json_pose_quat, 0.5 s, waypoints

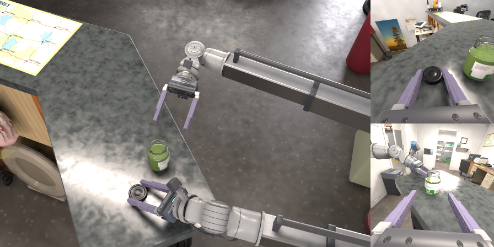R 891 -10 1145, -6 97 -23, 100 6 0, 80. L 895 203 1102, 90 -13 -42, -14 -99 0, 49. Camera 637 576 2016, 20 -55 -81, -93 -36 2
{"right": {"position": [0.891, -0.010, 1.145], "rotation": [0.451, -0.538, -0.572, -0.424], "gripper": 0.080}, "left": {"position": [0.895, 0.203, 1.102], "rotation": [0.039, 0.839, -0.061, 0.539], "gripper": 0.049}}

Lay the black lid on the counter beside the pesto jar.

{"left": {"position": [0.895, 0.203, 1.100], "rotation": [0.037, 0.841, -0.062, 0.535], "gripper": 0.066}}
